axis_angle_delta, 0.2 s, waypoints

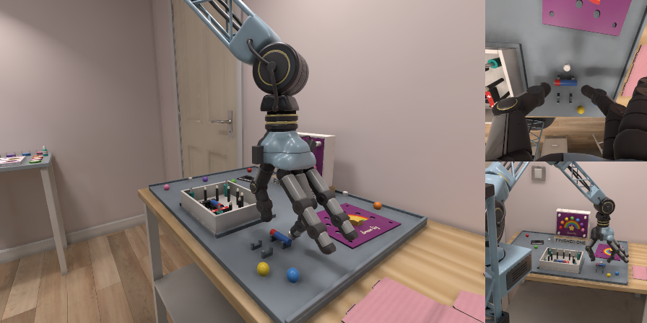R 757 -192 69, 1 -3 -100, 21 -98 3, 57, tips 0 -41 176, 30 125 157, 0 39 178, -30 125 157. Camera 521 -548 280, 39 90 -22, 92 -40 -1

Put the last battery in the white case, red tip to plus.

position: -0.1 -0.1 -0.3; gripper: 5.7; thumb: 0.0 0.0 0.0; index: 0.0 0.0 0.0; middle: 0.0 0.0 0.0; ring: 0.0 0.0 0.0
